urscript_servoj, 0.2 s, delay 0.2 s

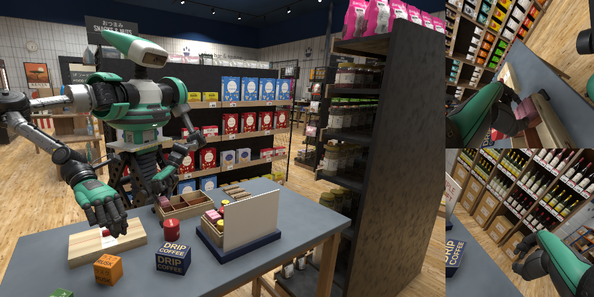R joints 107 103 -127 104 41 -18 47, 455 -532 190, 36 -5 -93, 92 -17 36, 14, tips 14 32 125, 24 62 126, 7 60 125, -10 40 66, -21 39 60. L joints 28 9 -67 99 48 -63 -60, 272 -182 68, 29 -19 -94, 50 87 -2, 18, tips 16 -24 124, 15 -69 125, 6 -45 62, -10 -43 56, -22 -42 51. Torso joints 391. Base. Camera 892 -828 518, -45 85 -26, 88 47 1
servoj([1.8744, 1.7992, -2.2145, 1.8184, 0.7089, -0.3076, 0.8226]) # right
rq_move(219) # right
set_thumb([0.014, 0.032, 0.125]) # right
set_index([0.024, 0.062, 0.126]) # right
set_middle([0.007, 0.060, 0.125]) # right
set_ring([-0.010, 0.040, 0.066]) # right
set_little([-0.021, 0.039, 0.060]) # right
servoj([0.4811, 0.1601, -1.1737, 1.7333, 0.8365, -1.0938, -1.0387]) # left
rq_move(208) # left
set_thumb([0.016, -0.024, 0.124]) # left
set_index([0.015, -0.069, 0.125]) # left
set_middle([0.006, -0.045, 0.062]) # left
set_ring([-0.010, -0.043, 0.056]) # left
set_little([-0.022, -0.042, 0.051]) # left
set_torso([0.391])
set_base([0.000, 0.000, 0.0000])

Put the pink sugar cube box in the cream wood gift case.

rq_move(72) # right
set_thumb([0.015, -0.012, 0.123]) # right
set_index([0.017, 0.106, 0.123]) # right
set_middle([0.006, 0.043, 0.077]) # right
set_ring([-0.010, 0.040, 0.065]) # right
servoj([0.4811, 0.1596, -1.1734, 1.7320, 0.8375, -1.0929, -1.0398]) # left
rq_move(248) # left
set_thumb([0.017, -0.047, 0.118]) # left
set_index([0.018, -0.046, 0.118]) # left
set_middle([0.006, -0.044, 0.063]) # left
set_little([-0.021, -0.042, 0.051]) # left
set_base([0.000, 0.000, 0.0002])
